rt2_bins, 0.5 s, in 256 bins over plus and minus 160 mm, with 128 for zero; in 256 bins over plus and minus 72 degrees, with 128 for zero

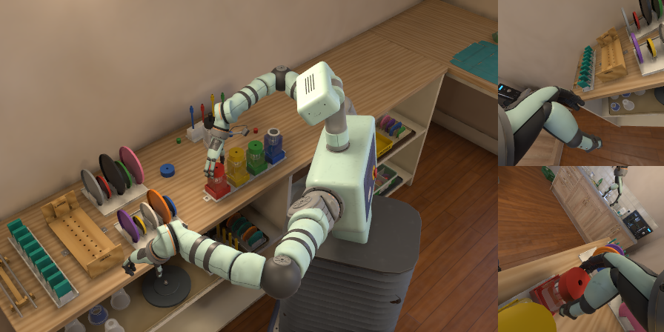R 473 -59 113, 0 0 -100, 22 98 0, 64, tips 12 1 104, 20 77 105, 5 77 105. L 485 465 201, 0 0 -100, -99 -14 0, 60, tips 13 -3 104, 20 -75 105, 6 -76 105. Base. Camera -23 1183 1361, 21 -70 -68, -96 -29 0

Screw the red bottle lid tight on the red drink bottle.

0 128 129 128 129 127 177 100 128 134 128 128 121 128 128 122 128 128 128 128 128 128 128 64 128 128 128 128 128 128 128 128 128 128 128 128
